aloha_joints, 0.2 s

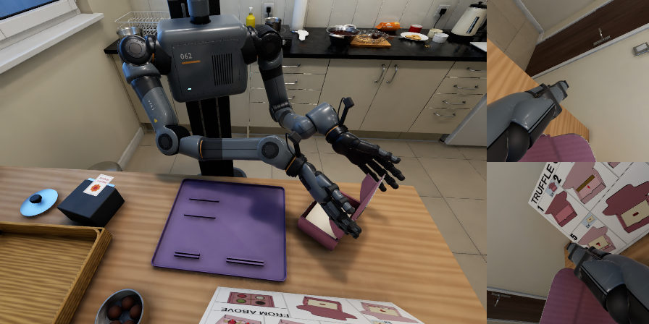R joints 45 -2 -47 75 -7 -33 154, 655 253 1063, 29 96 4, 86 -24 -45, 29, tips 58 103 74, 33 143 96, 6 153 102, -22 146 95. L joints 1 16 -4 120 -14 -50 143, 628 314 1061, 93 -37 3, -34 -82 46, 28, tips 57 -103 74, 33 -142 96, 6 -153 101, -22 -144 97. Torso joints 655. Camera 884 -88 1481, -66 18 -73, 27 96 -1
[0.024, 0.284, -0.072, 2.089, -0.253, -0.865, 2.499, 0.29, 0.057, -0.103, 0.074, 0.033, -0.142, 0.096, 0.006, -0.153, 0.101, -0.022, -0.144, 0.097, 0.783, -0.035, -0.825, 1.302, -0.126, -0.583, 2.679, 0.30, 0.058, 0.103, 0.074, 0.033, 0.143, 0.096, 0.006, 0.153, 0.102, -0.022, 0.146, 0.095, 0.655]

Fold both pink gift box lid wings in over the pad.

[0.036, 0.254, -0.094, 2.075, -0.297, -0.864, 2.514, 0.29, 0.058, -0.103, 0.074, 0.034, -0.142, 0.096, 0.006, -0.153, 0.102, -0.022, -0.144, 0.097, 0.789, -0.043, -0.851, 1.300, -0.152, -0.593, 2.726, 0.30, 0.059, 0.103, 0.074, 0.033, 0.143, 0.096, 0.006, 0.153, 0.102, -0.022, 0.143, 0.098, 0.656]
